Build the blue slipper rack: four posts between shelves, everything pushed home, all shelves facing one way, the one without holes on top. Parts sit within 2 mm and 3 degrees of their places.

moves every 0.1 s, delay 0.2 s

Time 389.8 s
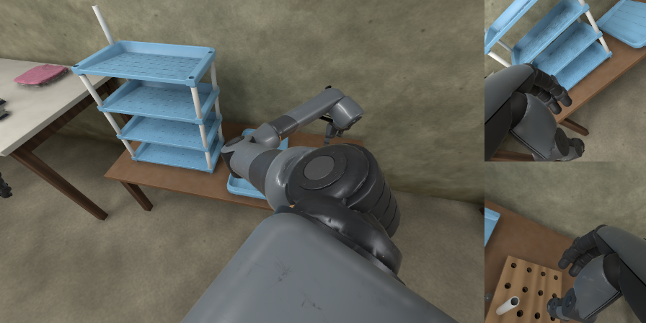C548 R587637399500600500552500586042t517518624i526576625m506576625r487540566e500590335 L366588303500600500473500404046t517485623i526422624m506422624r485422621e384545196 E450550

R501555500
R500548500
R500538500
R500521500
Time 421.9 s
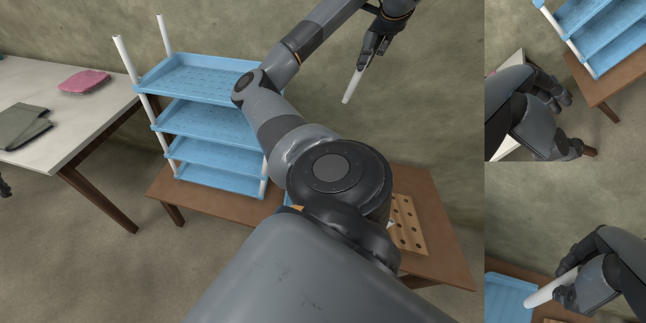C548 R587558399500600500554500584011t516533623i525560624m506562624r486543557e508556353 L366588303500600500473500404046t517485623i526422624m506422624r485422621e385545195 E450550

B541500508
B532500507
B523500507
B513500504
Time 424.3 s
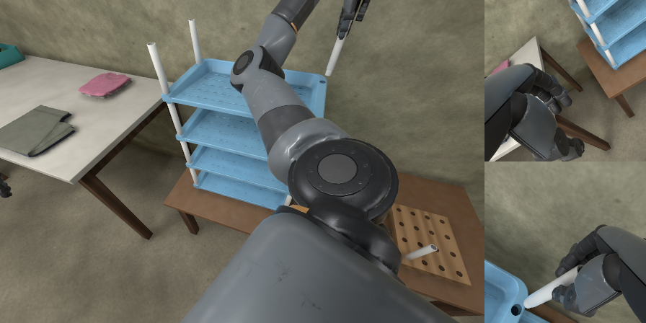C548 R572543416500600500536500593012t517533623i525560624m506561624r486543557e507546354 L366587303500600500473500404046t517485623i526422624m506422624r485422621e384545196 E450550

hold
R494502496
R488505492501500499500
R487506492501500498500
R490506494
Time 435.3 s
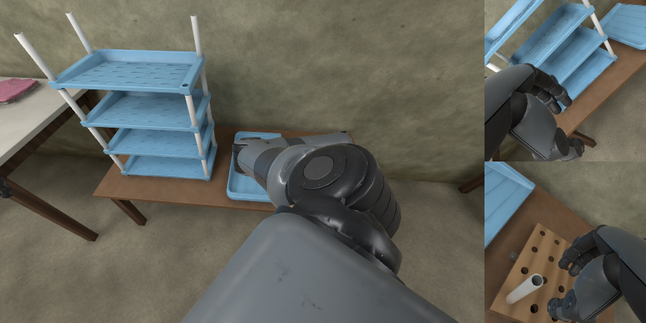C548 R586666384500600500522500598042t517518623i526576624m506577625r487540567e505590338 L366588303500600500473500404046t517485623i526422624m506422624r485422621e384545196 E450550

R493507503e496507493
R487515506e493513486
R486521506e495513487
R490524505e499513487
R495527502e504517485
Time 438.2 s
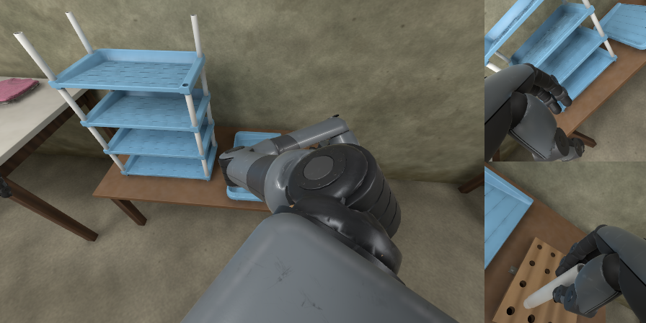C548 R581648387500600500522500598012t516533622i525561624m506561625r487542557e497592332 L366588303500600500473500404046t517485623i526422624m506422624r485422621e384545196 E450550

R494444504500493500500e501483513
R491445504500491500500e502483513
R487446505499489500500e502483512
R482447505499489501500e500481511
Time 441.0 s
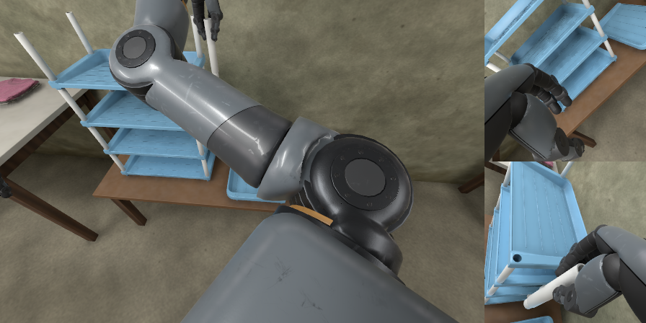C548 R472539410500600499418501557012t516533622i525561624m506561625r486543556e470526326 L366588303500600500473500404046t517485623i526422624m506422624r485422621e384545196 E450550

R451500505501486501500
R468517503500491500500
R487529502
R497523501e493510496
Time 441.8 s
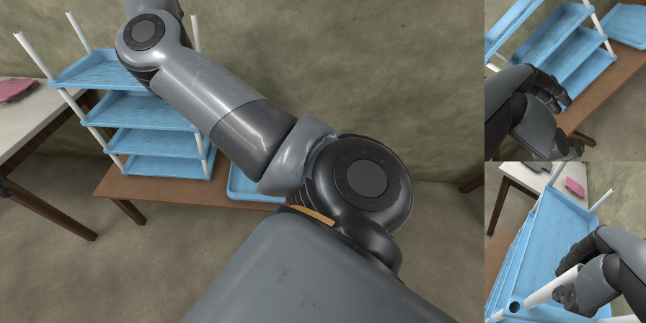C548 R450543413500600500407500536012t517533622i525561624m506561625r486543556e471526327 L366588303500600500473500404046t517485623i526422624m506422624r485422621e384545195 E450550

R503503494501500501500
R506505488501500503500
R507506485501500503500
R507506487502500502500
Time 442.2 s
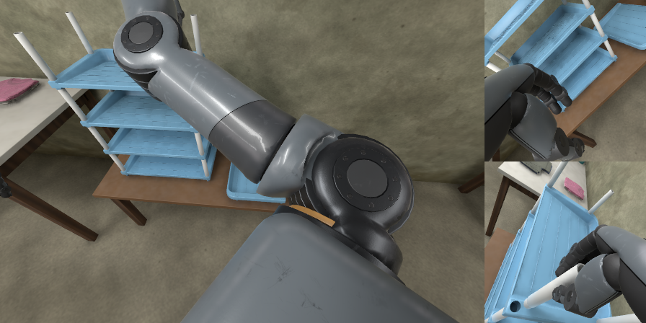C548 R451544411499600501407498536012t517533622i525561624m506561625r486543556e468528324 L366588303500600500473500404046t517485623i526422624m506422624r485422621e384545195 E450550

R504507493501500501500
R500507500
R499507503
R499507502
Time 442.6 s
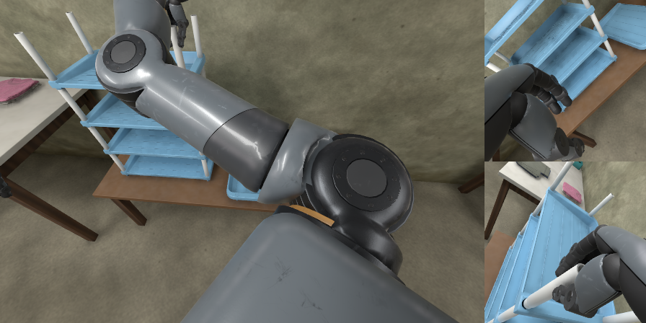C548 R453547407495600503407495536012t517533622i525561624m506561625r486543556e465530321 L366587303500600500473500404046t517485623i526422624m506422624r485422621e384545196 E450550

R499506501
R500506500
hold
hold
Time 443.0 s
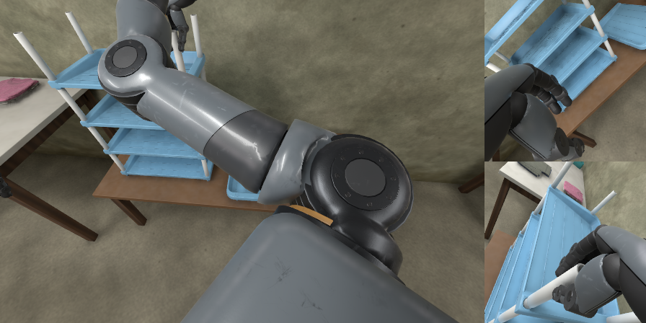C548 R452550408496600503407495536012t517533622i525561624m506561625r486543556e465532321 L366588303500600500473500404046t517485623i526422624m506422624r485422621e384545196 E450550

hold
R500502500t504526490i499485495m500485493
R499504500t500499500i500499500m500499500
R499505500499500499500i500501500m500501500
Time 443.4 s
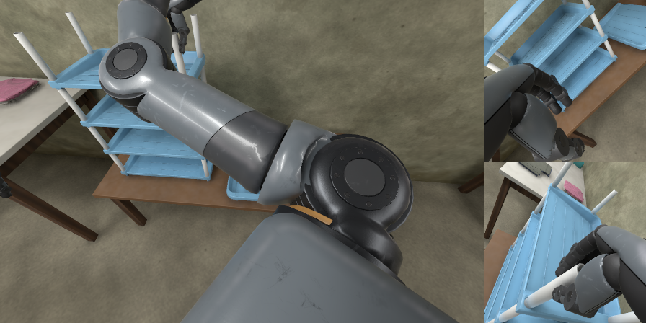C548 R452551408496600503407495536012t517533623i525561625m506561625r486543556e465532321 L366588303500600500473500404046t517485623i526422624m506422624r485422621e384545196 E450550

R500505500499500500500t500499500i500501500m500502500
R501508501501500502500t500500499i500502499m500502499
R500512500502500504500t500499499i500502499m500502499
R499515499502500506500t500492500i501509500m500508500r500498504
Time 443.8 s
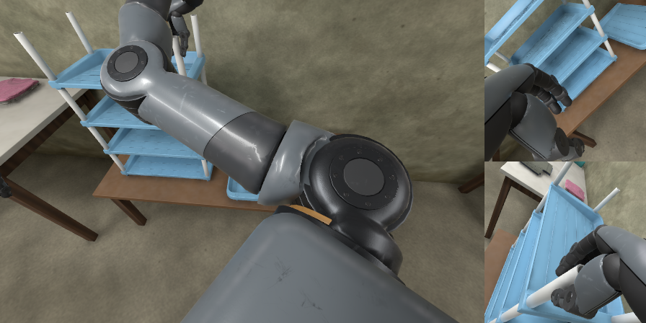C548 R452553408495600502407495536017t517530623i525563625m506563625r486543556e465533321 L366588303500600500473500404046t517485623i526422624m506422624r485422621e384545196 E450550

R499516500502500507500t500485501i501514501m500513500r500497506
R500516500502500506500t500489501i501510500m500510500r500498507
R500514500502500504500t500495501r500499506e497503495
R501513500501500502500r500500504
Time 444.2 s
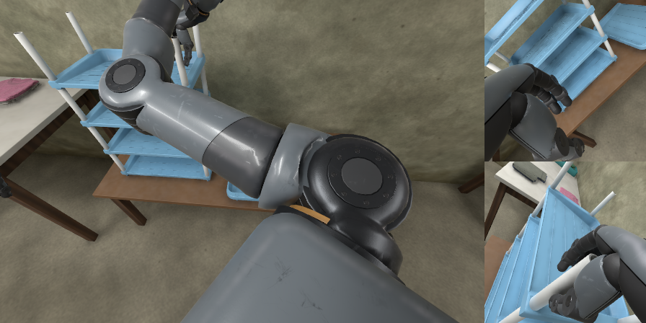C548 R451560408486599506408485535041t517518623i526576625m506575625r487540562e463537319 L366588303500600500473500404046t517485623i526422624m506422624r485422621e384545196 E450550

R500513500500500501500
R500516500r500500501
R500519502r500500501
hold
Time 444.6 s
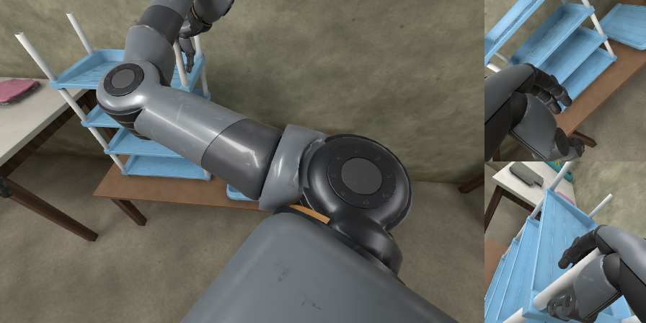C548 R451562409483598507408481535042t517517624i526576624m506576624r487540566e462538319 L366587303500600501473501404046t517485623i526422624m506422624r485422621e384545197 E450550

R499518503
hold
hold
R500504502
R500489501
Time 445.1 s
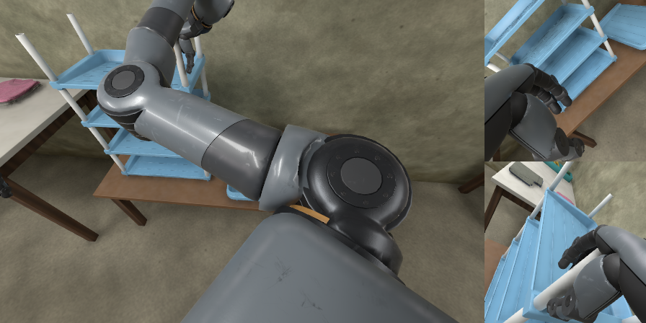C548 R451563409483598507408481535042t517517624i526576624m506576624r487540567e462538319 L366587303500600501473501404046t517485623i526422624m506422624r485422621e384545197 E450550

R499470502499500497500
R500452500499500495500
R502444498499500494500e511469510
R502444499498500494500t500498499i500502500m500502500
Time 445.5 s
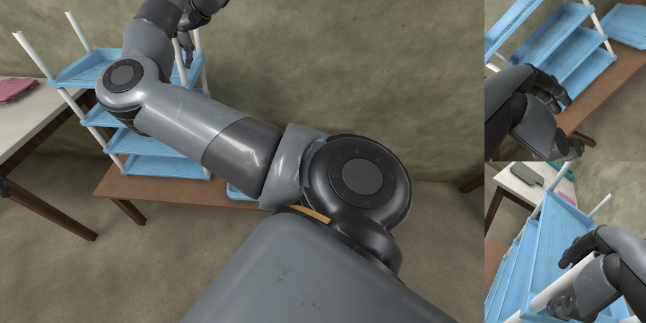C549 R452554408486599505408485535042t517517624i526576624m506576624r487540567e465532319 L366588303500600500473500404046t517485623i526422624m506422624r485422621e385545195 E450550

R501446502497503493500 L502500503
R501451505496507493500t500498500 L504500507
R502456506498512495500 L507500511
R504461506499516498500 L509499512
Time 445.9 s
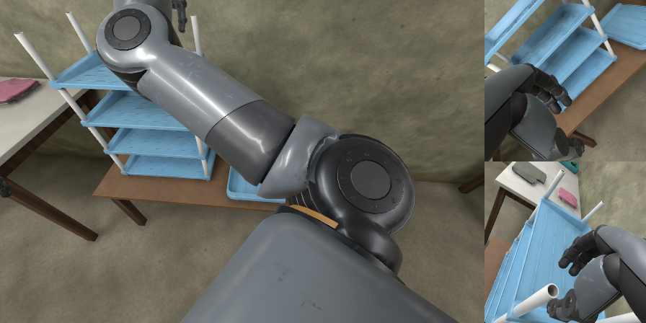C548 R452530408497600501408496539045t517516623i526578624m506578625r487540567e472519325 L366587304500600500473501404046t517485623i526422624m506422624r485422621e384545197 E450550

R504467506500518500500 L510498513
R505473508501518501500 L511498514
R505480510500518501500 L511499515
R506485511500518500500 L510500515
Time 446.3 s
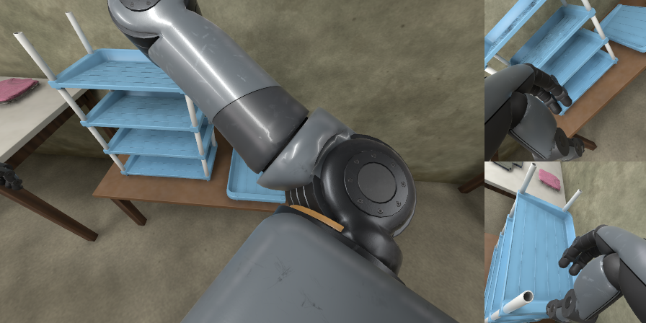C548 R454515411500600500420500559046t516515624i526578624m506578625r487540567e476513327 L370587309500600500473500404046t517485623i526422624m506422624r485422621e384545201 E450550

R505491511500515500500 L509500513
R504495508501512500500 L507500509
R503498504501507500500 L504500505500500501500
hold
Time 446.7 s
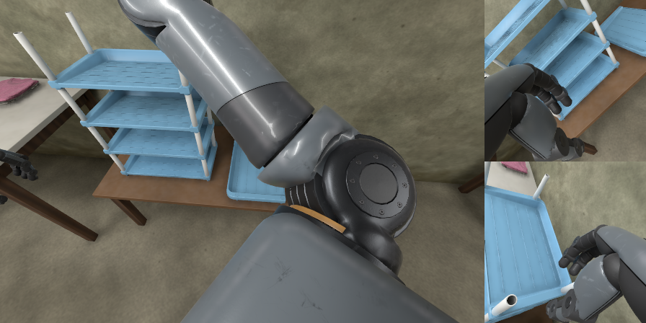C548 R456509415500600499435500576046t516515624i526578624m506578625r487540567e479511328 L374587314500600500473500404046t517485623i526422624m506422624r485422621e384546205 E450550

hold
R500500500500500500500
hold
E502500
E518500
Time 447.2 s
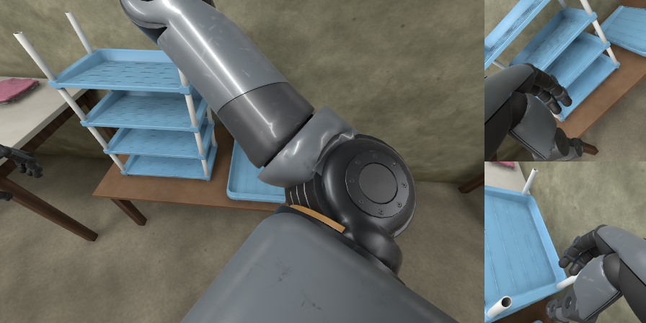C548 R457509416500600500440500580046t516515624i526578624m506578625r487540567e479511329 L375587316500600500473500404046t517485623i526422624m506422624r485422621e384546206 E450550

E547500
E581500
E607500
E617500
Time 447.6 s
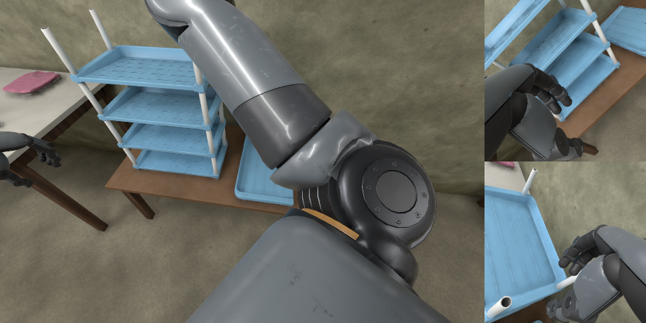C548 R486509421500600500453500588046t516515624i526578624m506578625r487540567e494511331 L389587334500600500458500409046t517485623i526422624m506422624r485422621e381546224 E459550

E608500
E582500
hold
hold
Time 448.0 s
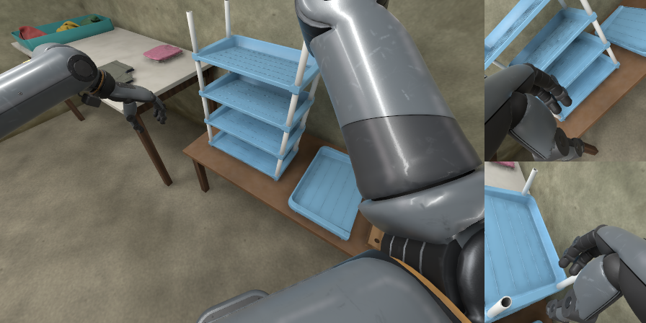C548 R570509407500600500498500600046t516515624i526578624m506578625r487540567e537511323 L445587373500600500422500438046t517485623i526422624m506422624r485422621e388546279 E486550

hold
hold
hold
hold
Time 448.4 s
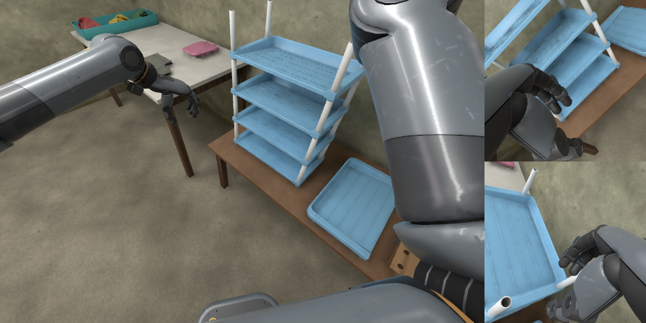C548 R583509402500600500505500600046t516515624i526578624m506578625r487540567e543511320 L455587377500600500417500444046t517485623i526422624m506422624r485422621e392546287 E490550

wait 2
Re503505503
Re506512506
Re510515508
Re511515507
R500500500e513515506
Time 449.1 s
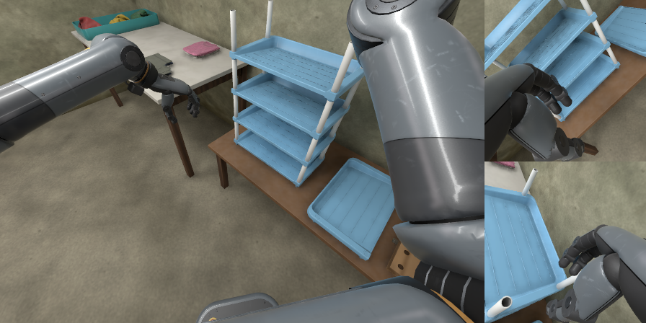C548 R583509401500600500505500600046t516515624i526578624m506578625r487540567e545516322 L455587377500600500417500444046t517485623i526422624m506422624r485422621e392546287 E490550

Re515514506
Re515514505
Re516513504
Re518513503
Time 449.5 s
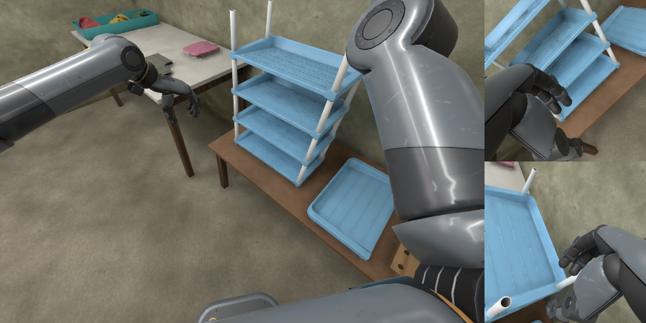C548 R583509401501600500506500600046t517515624i526578624m506578625r487540567e551522325 L455587377500600500417500444046t517485623i526422624m506422624r485422621e392546287 E490550

Re520511502
Re520511500
Re521509499
R499500500e517506499
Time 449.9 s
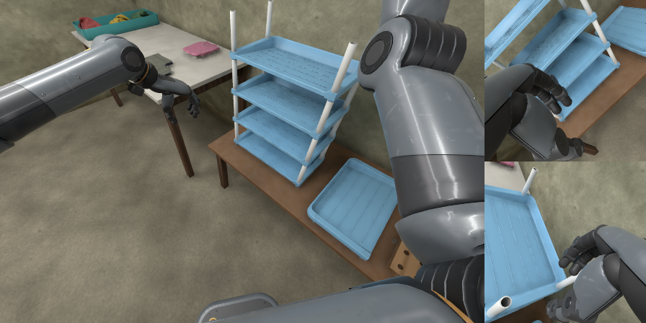C548 R583509401501600500506500600046t517515624i526578624m506578625r487540567e559527325 L455587377500600500417500444046t517485623i526422624m506422624r485422621e392546287 E490550

Re509504499
hold
hold
hold
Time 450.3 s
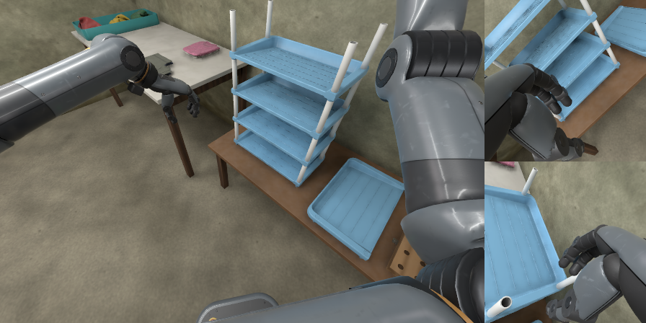C548 R583509402500600500506500600046t517515624i526578624m506578625r487540567e564529325 L455587377500600500417500444046t517485623i526422624m506422624r485422621e392546287 E490550

B502500503
B507500509
B512500517
B518500526
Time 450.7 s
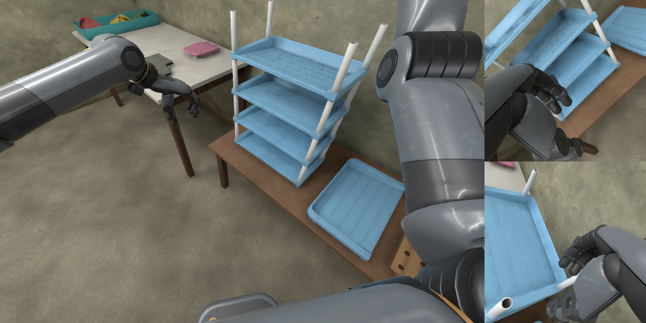C548 R583509402500600500506500600046t517515624i526578624m506578625r487540567e563529326 L455586377500600501417500444046t517485623i526422624m506422624r485422621e391546287 E490550

R497501503 L497501502 B524501533
R497500502 L497501501 B529501540
R497500502 B533501545
B538502551
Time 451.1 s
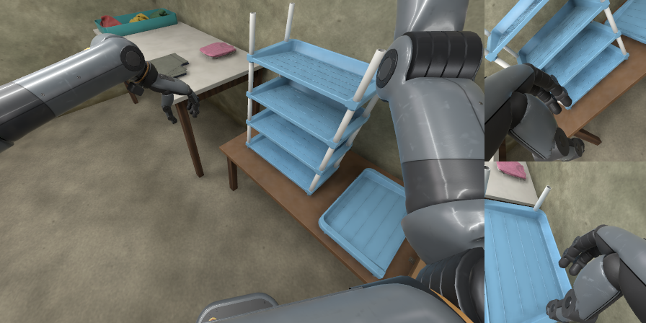C548 R582509402500600500506500600046t517515624i526578624m506578625r487540567e563529325 L455587377500600501417500444046t517485623i526422624m506422624r485422621e391546287 E490550

R499500500500499500500 B543502558
B547503563
R497500502 L498501501 B550503567
B553504572
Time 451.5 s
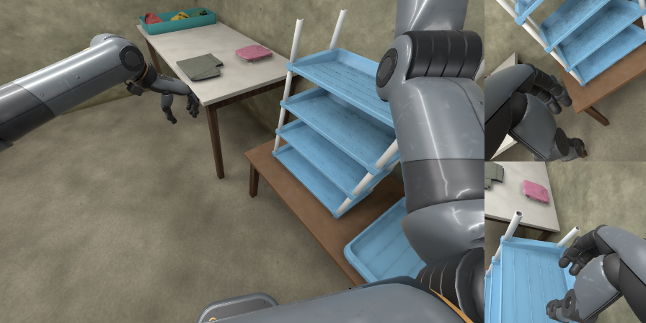C548 R582509402500600500505500600046t517515624i526578624m506578625r487540567e563529325 L455587377500600501417500444046t517485623i526422624m506422624r485422621e391546287 E490550

L498500499 B556504575
B559504577
R498500500 L498500500 B561505579
B562505582
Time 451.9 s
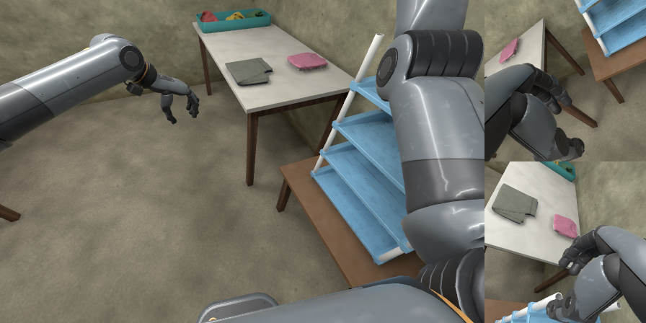C548 R582509402500600500505500600046t517515624i526578624m506578625r487540567e563528325 L455587377500600500417500444046t517485623i526422624m506422624r485422621e391546287 E490550

B562505583
B562505582
B562505583
B561505582
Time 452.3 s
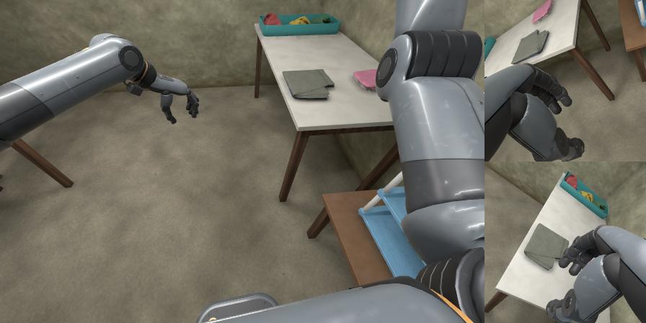C549 R582509402500600500505500600046t517515624i526578624m506578625r487540567e567528319 L455587377500600500417500444046t517485623i526422624m506422624r485422621e394546286 E490550

B560505579
B559505577
B557505574
B554504570
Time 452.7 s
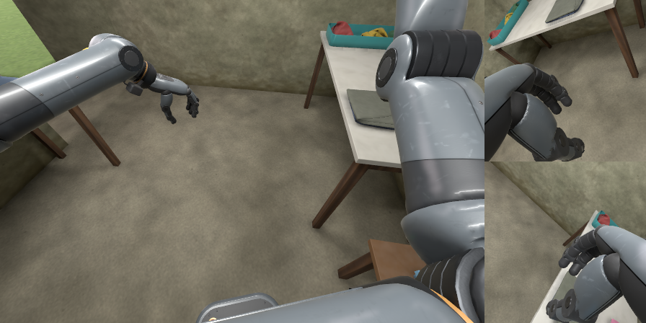C548 R582509402500600500505500600046t517515624i526578624m506578625r487540567e563528325 L455587377500600500417500444046t517485623i526422624m506422624r485422621e391546286 E490550

B550504565
L501499498500500500500 B546504560
R501498497 B542503556
B539503549
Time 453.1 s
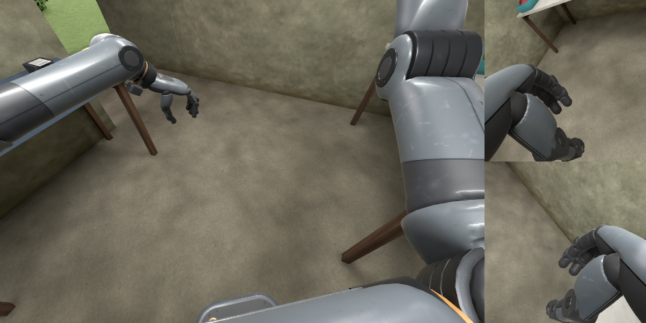C549 R582509402500600500505500600046t517515624i526578624m506578625r487540567e564528325 L455587377500600500417500444046t517485623i526422624m506422624r485422621e392546286 E490550

R501499498 B534502543
B529502536
B523502528
R502498496 L502498498 B518501521
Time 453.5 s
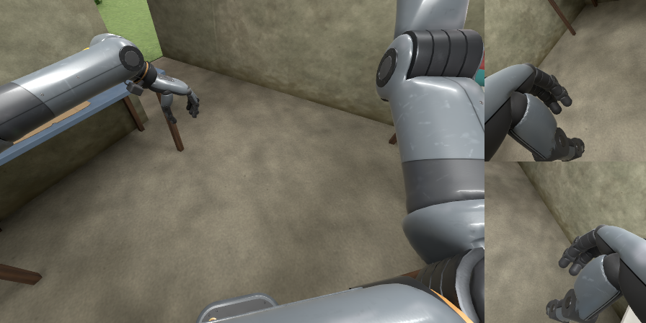C549 R582509402500600500505500600046t517515624i526578624m506578625r487540567e564528324 L455587377500600500417500444046t517485623i526422624m506422624r485422621e392546286 E490550

B513501514
R504499497 B507501508
L502499499
B496501499
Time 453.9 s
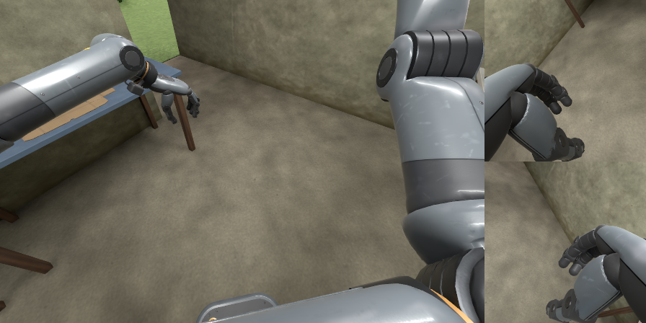C549 R583509401500600500505500600046t517515624i526578624m506578625r487540567e564528325 L455587377500600500417500444046t517485623i526422624m506422624r485422621e392546286 E490550

B491501498
B486501497
B482501497
R500499498500501500500 B477501494
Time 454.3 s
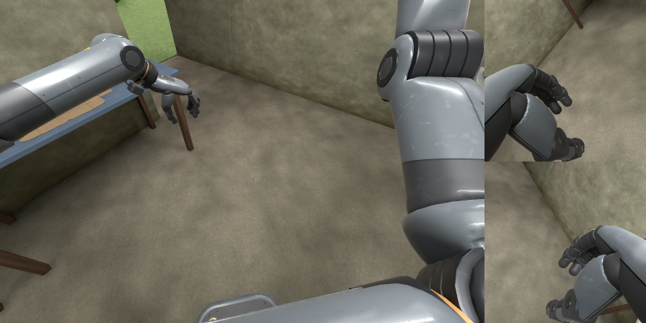C548 R583509401500600500505500600046t517515624i526578624m506578625r487540567e564528325 L455587377500600500417500444046t517485623i526422624m506422624r485422621e392546286 E490550

B472501493
B467501491
B463501490
B458501487
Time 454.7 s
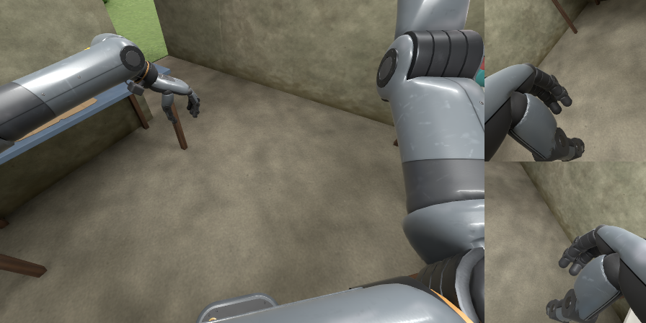C549 R583509401500600500506500600046t517515624i526578624m506578625r487540567e564528325 L455587377500600500417500444046t517485623i526422624m506422624r485422621e392546286 E490550

B454500485
B451500483
B447500479
B443501475
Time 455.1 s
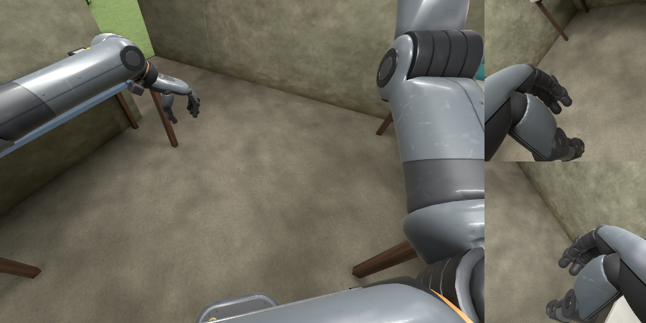C548 R583509401500600500506500600046t517515624i526578624m506578625r487540567e564528325 L455587377500600500417500444046t517485623i526422624m506422624r485422621e392546287 E490550

L501499499 B440501473
R502499497 B438501471
R501499498 B435501470
B433501468
